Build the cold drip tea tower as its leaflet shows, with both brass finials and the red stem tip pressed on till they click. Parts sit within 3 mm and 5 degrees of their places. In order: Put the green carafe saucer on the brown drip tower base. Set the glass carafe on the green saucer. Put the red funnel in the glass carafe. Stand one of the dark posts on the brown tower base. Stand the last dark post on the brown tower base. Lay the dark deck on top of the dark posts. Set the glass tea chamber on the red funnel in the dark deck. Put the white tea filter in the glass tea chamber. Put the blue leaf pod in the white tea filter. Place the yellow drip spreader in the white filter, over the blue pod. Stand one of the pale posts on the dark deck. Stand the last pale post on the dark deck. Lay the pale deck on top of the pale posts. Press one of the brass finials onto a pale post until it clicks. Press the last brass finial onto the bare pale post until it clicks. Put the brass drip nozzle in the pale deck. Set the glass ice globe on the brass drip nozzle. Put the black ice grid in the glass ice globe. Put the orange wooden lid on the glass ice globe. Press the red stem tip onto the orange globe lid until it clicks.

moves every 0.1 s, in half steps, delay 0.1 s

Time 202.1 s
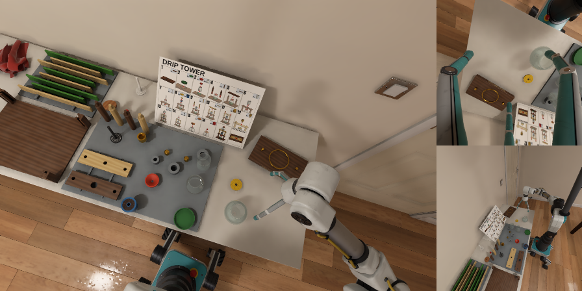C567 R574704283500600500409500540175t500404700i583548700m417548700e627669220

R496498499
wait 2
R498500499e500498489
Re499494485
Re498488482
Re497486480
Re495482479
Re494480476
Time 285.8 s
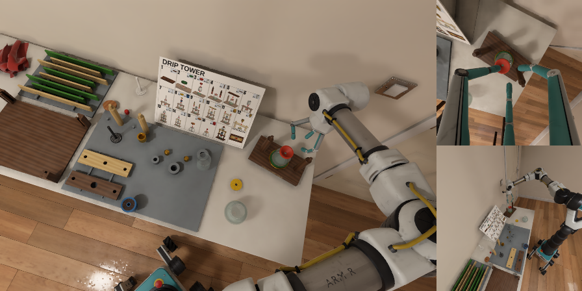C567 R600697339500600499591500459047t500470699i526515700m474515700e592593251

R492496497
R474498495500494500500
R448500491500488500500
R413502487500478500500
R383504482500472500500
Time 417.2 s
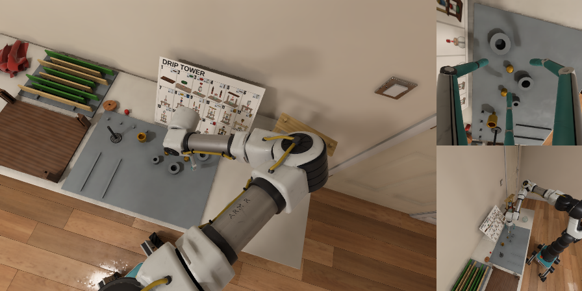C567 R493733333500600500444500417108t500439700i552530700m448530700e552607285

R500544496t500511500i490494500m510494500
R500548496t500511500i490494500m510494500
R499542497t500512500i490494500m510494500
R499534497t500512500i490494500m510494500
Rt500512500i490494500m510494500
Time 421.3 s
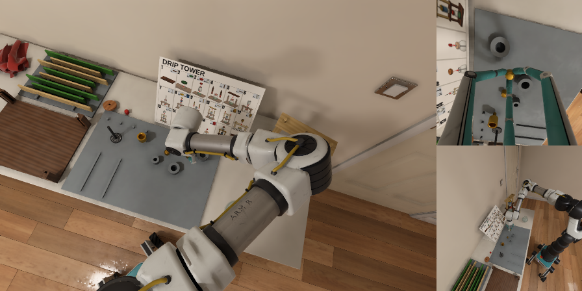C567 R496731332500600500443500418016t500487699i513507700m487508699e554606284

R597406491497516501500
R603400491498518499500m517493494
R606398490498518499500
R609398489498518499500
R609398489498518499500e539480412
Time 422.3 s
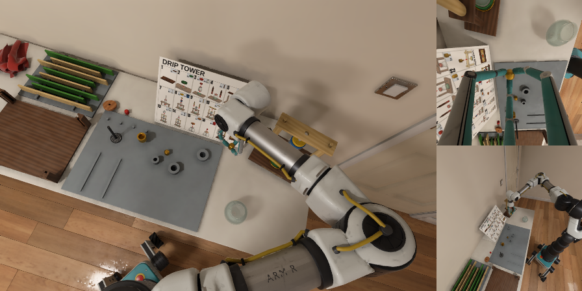C567 R536694330499600499426499433016t500488699i513507700m487508699e572597250

R608400491498518499500
R610400492498518499500
R614406491498520499500e505492470
R619412491498520499500
R625428491500522500500
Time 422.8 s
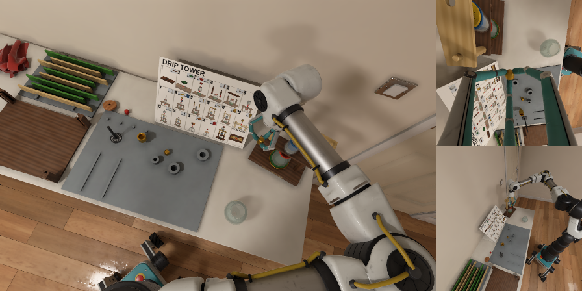C567 R558675328499600498418498443016t500488699i513507700m487508699e574593239

R632442489498522499500
R638460489498524499500
R643472489498524499500
R645480490499524497500
R643486489501524498500m516492495
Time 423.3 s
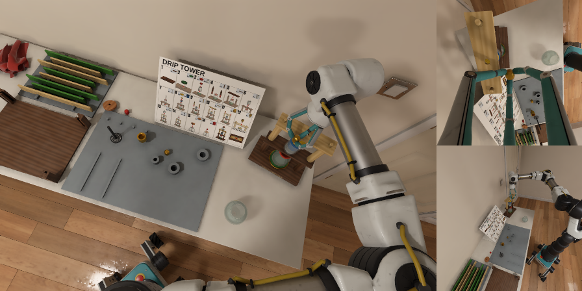C567 R585666327498600497410497457016t500488699i513507700m487508699e575592236

R638488491499524497500i480490491m517491494
R628490490499522497500t500513495i478488490m519490493
R603492491499518497500t500515495i476487489m522489491
R575494494501512498500t500516494i475486488
R544494495501508498500t500513496i478488491m520491493
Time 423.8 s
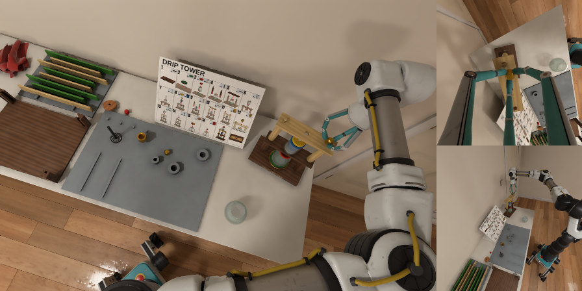C567 R610665325498600497405497470015t500488699i512508699m487508699e574592241

Rt500510497i482490492m516493494
hold
hold
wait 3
R494498500
R491498501
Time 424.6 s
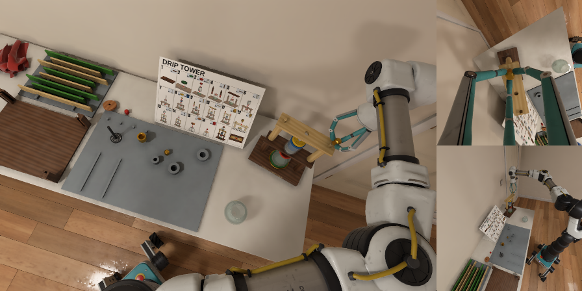C567 R614664325498600497404498472016t500487699i513508699m487508699e573592243

hold
hold
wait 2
R496502499502500501500
R494506498
R494510498504500501500
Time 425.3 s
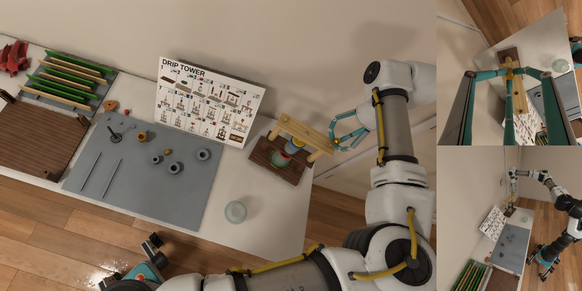C567 R614665325498600497404498472016t500487699i513508699m487508699e573592243

R494510498504500501500
R494510498
R496508499
R496508500
R496508500
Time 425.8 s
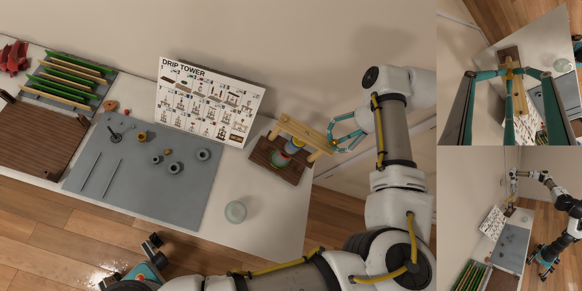C567 R613667325497600499404497472016t500487699i513508699m487508699e574593241

R496510500
R496510499
R496508499
R496508499
R496508499
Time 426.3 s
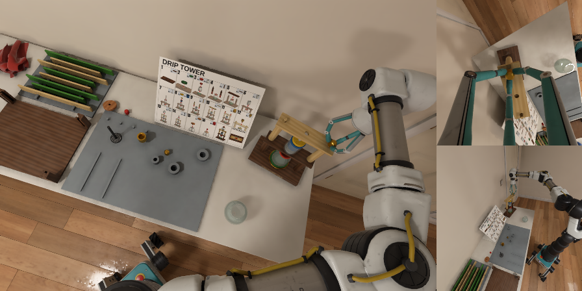C567 R614670325497600499404497472016t500487699i513508699m487508699e574594241

R496510499
R496510499
R496510499i480489492m518493494
Rt500513496i478488491m520491493
Rt500515495i476487489m522490491
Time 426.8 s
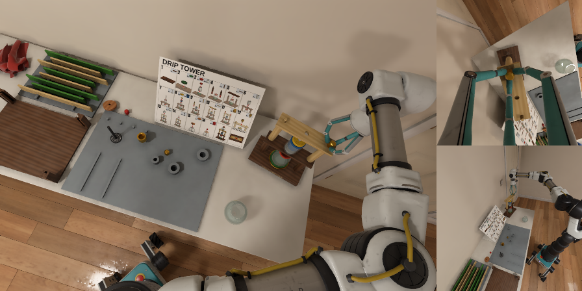C567 R613671325497600499404497472016t500487699i513508699m487508699e574594241

Ri475486489m523489491
hold
Rm523490491
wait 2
R496502499
R496498499
R496494499
R496490499
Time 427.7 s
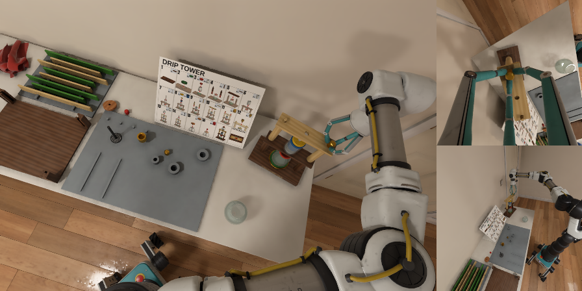C567 R613671325497600499404497472015t500488699i513508699m487508699e574595242

R496490499
hold
hold
hold
hold
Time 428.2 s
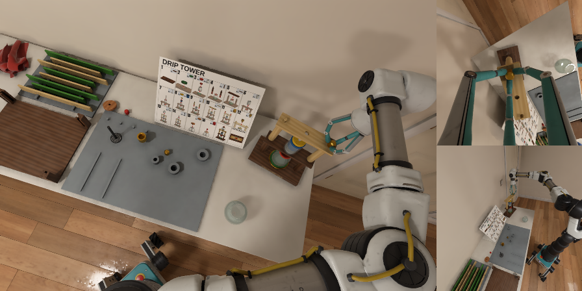C567 R614670325497600499404497472015t500488699i513507699m488508699e574594241

hold
hold
R496500499
R496504499
hold
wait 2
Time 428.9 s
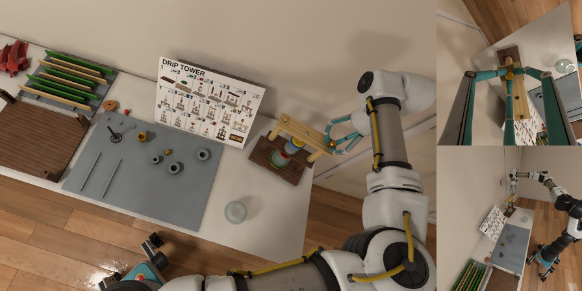C567 R614671325497600499404497472015t500488699i513507699m488508699e574594241

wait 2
Rt500508498i487493495m512495496
Rt500499500i500500501m500500501
Ri501500500m499500500
Rt500499500i501501500m499501500
Rt500498500i501501499m499501499
Rt500497500i502501500m498501500
Rt500491500i507504500m493504500
Rt500488500i509505500m491505500
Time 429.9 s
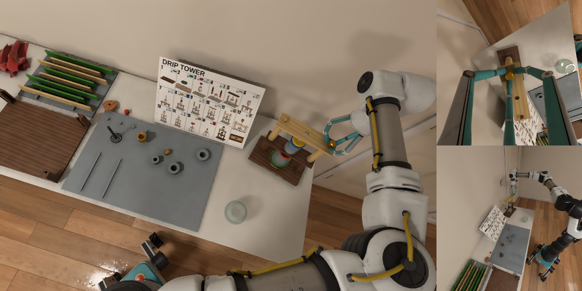C567 R614671325497600499404497472022t500484699i516509699m485509699e574594241

hold
hold
hold
hold
R496484499
R496458499
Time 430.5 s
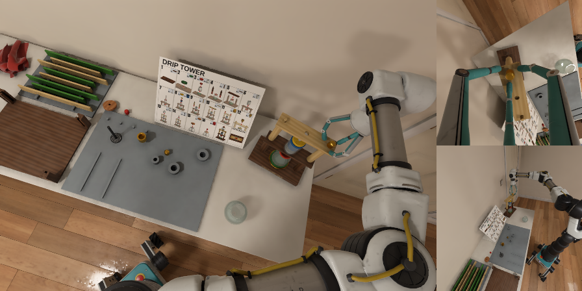C567 R614671325497600499404497472044t500472699i524514699m476514699e574594241

R487426500
R474398501e493480512
R444406503500498500500
R405440508501496498500
R372484510
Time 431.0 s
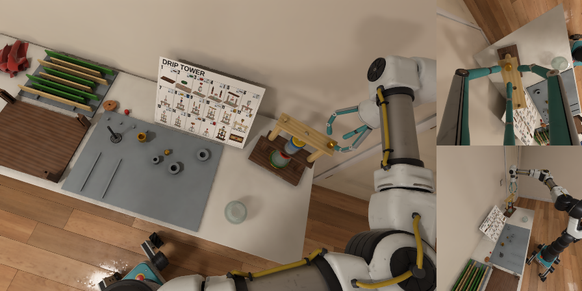C567 R611659326498600499404498472044t500472699i524514699m476514699e574591240

R355518512500494500500
R348536512
R348544512499494502500
R348546512500494500500
R348550512
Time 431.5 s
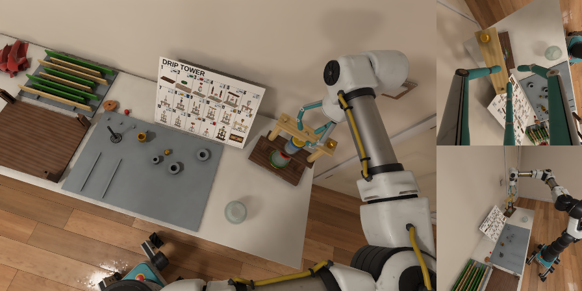C567 R585660328499600499405499469044t500472699i524514699m476514699e574590235

R348556512500494500500
R353562511e495520541
R357570511501494503500
R362578511
R366582510501496503500
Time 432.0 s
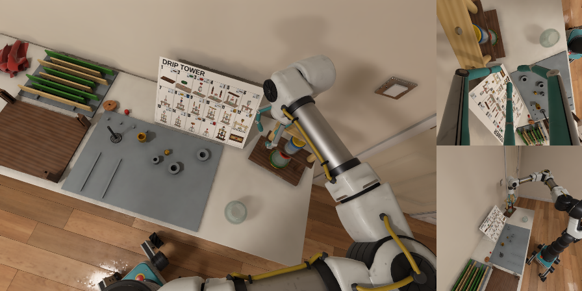C567 R557672331500600499406499466044t500472699i524514699m476514699e574592240

R368586511500496500500
R369588509500496500500
R371590510500494500500
R371590508e473528584
R371590508500494500500
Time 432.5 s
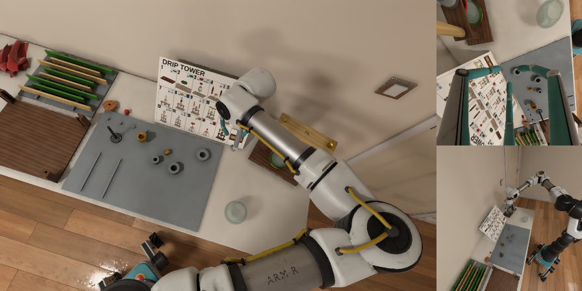C567 R532689333499600499407499463044t500472699i524514699m476514699e571594252

R371590510
R371592510502496501500
R371592510502496501500
R371590508502496501500
R371590508502494501500
